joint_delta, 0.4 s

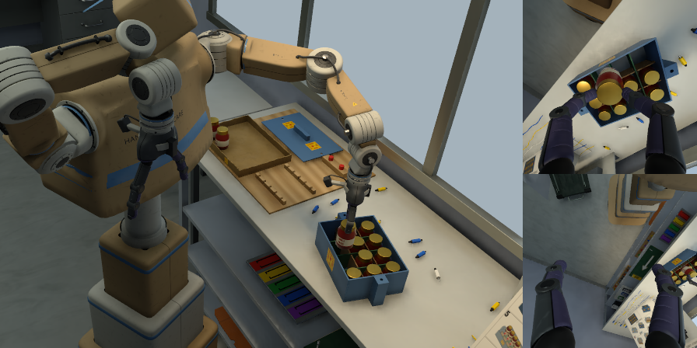R joints 152 32 -103 119 -83 55 85, 267 -222 510, 0 0 -100, 0 100 0, 126, tips 0 -74 146, 0 74 147. L joints 93 23 -113 64 -71 12 65, 479 288 187, -1 -1 -100, -39 92 0, 34, tips 0 25 146, 0 -25 146. Torso joints 655. Base. Camera 868 -888 1222, -40 70 -59, 84 54 7

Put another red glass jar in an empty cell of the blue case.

R501501500500500501500500 L490439488393500532483485t500484494i500524491 B500500500
